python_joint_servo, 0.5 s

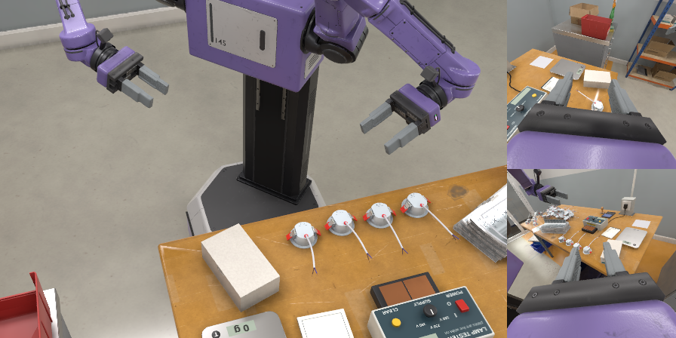R joints 138 51 45 116 30 -40 94, 461 -24 334, 7 96 -25, 100 -7 2, 43. L joints 151 -4 -79 131 138 -137 86, 345 441 331, 83 -45 -33, -50 -86 -8, 66. Torso joints 665. Camera 1261 640 1203, -60 -32 -73, -48 88 1
right.servo_j([2.404, 0.896, 0.794, 2.030, 0.516, -0.692, 1.639])
right.gripper.move(0.043)
left.servo_j([2.632, -0.068, -1.384, 2.292, 2.410, -2.399, 1.507])
left.gripper.move(0.066)
torso.move(0.665)

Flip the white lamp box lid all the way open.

right.servo_j([2.101, 0.523, 0.895, 1.723, 0.517, -0.519, 1.458])
right.gripper.move(0.013)
left.servo_j([2.510, -0.217, -1.044, 2.407, 2.424, -1.982, 1.242])
left.gripper.move(0.051)
